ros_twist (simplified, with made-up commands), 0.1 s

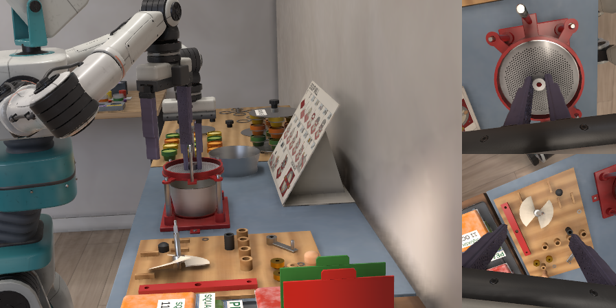R 326 -339 269, 0 0 -100, 66 75 0, 110. L 424 -30 138, 0 0 -100, -98 22 0, 21. Base. Camera 150 -1562 571, 23 94 -26, 97 -25 -4

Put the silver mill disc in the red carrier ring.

right_twist: {linear: {x: 0.000, y: 0.000, z: 0.000}, angular: {x: 0.00, y: 0.00, z: 0.00}}
right_gripper: {position: 0.110}
left_twist: {linear: {x: 0.000, y: 0.000, z: 0.000}, angular: {x: 0.00, y: 0.00, z: 0.00}}
left_gripper: {position: 0.034}
cmd_vel: {linear: {x: 0.000, y: 0.000}, angular: {z: 0.00}}
